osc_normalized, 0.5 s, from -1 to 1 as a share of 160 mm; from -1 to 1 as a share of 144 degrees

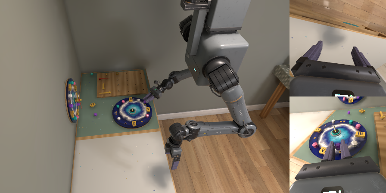R 293 -212 66, 86 38 -34, 41 -91 1, 21. L 245 349 171, 9 18 -98, -7 98 18, 94. Base. Camera 499 887 1233, -12 -69 -71, -99 15 3

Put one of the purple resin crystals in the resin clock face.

[0.004, -0.006, -0.135, 0.000, 0.002, 0.043, 1.00, 0.000, 0.000, 0.000, 0.000, 0.000, 0.000, -1.00, 0.000, 0.000, 0.000]
